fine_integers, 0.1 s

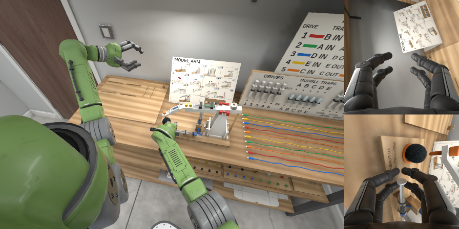R 543 282 52, 64 19 -75, 71 22 67, 3, tips 18 -11 144, 18 8 144, -18 11 145, -18 -12 146. L 611 502 401, 86 -35 -38, -36 12 -92, 41, tips 18 29 146, 18 -28 146, -18 -29 146, -18 29 147. Base. Head 29 49. Camera 102 41 759, 58 32 -75, 48 -88 0
54346,28226,5219,15485,20800,7901,271,1804,-1115,14394,1842,756,14368,-1842,1110,14541,-1842,-1150,14575,61139,50238,40065,-12482,18141,-12302,4103,1803,2861,14624,1842,-2842,14619,-1842,-2864,14615,-1842,2875,14652,0,0,0,5010,8485

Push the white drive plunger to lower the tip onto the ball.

54211,28562,5205,15486,20813,7929,0,1804,-54,13938,1842,-608,13609,-1842,-787,13542,-1842,865,13570,61148,50286,40041,-12484,18142,-12305,4111,1803,2864,14622,1842,-2800,14612,-1842,-2797,14609,-1842,2849,14648,5,-5,2,5035,8485
